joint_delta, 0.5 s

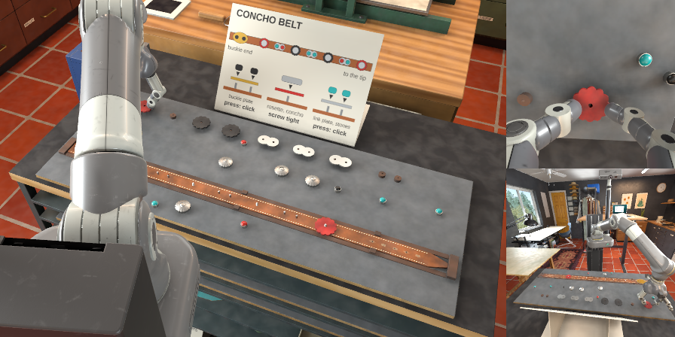R joints -10 64 6 58 -25 68 -75, 761 158 47, 0 0 -100, 30 95 0, 28, tips 0 -23 176, 30 111 168, 0 28 177, -30 111 168. Torso joints 829. Base. Camera -344 -231 958, 69 5 -73, 7 -100 1

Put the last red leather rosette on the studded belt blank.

R503458503557506481510485t500505498i500487507m500495499r500488507 B500500500
